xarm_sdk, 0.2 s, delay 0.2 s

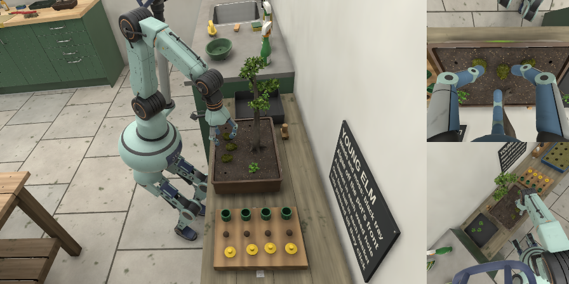R 360 -62 170, 6 3 -100, 12 99 4, 56, tips 0 -36 147, 31 18 147, -31 18 146. Base. Camera 772 -783 911, -39 62 -68, 89 43 -12
arm.set_servo_cartesian([360.1, -62.0, 170.3, 177.7, 3.3, 173.1])
arm.set_gripper_position(334)
arm.move_thumb(0.0, -36.2, 146.7)
arm.move_index(31.4, 17.6, 147.0)
arm.move_middle(-31.0, 17.6, 146.3)
base.move(0.0, 0.0, 0.0)

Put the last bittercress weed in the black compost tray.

arm.set_servo_cartesian([450.7, -126.3, 169.2, 173.7, 6.3, 172.8])
arm.move_thumb(0.0, -35.5, 147.0)
arm.move_index(31.4, 17.5, 147.1)
arm.move_middle(-31.1, 18.0, 146.7)
